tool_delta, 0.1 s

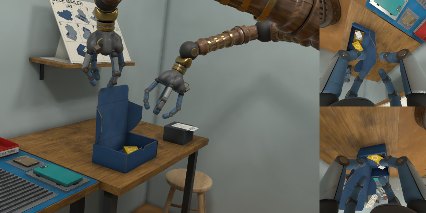R 23 320 1383, -38 90 -21, 5 -20 -98, 59, tips 0 -39 179, 40 0 179, 0 39 179, -40 0 179. L -181 189 1212, 0 97 24, -74 16 -65, 61, tips 0 40 178, 40 0 179, -1 -40 179, -40 0 179. Base. Camera 1309, 2 21 98, 99 -11 0

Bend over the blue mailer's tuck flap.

R524506513502498484500t500500500i500500500m500500500r500500500 L492486502492502516499t500499500i500500500m500499500r500500500 B500500500
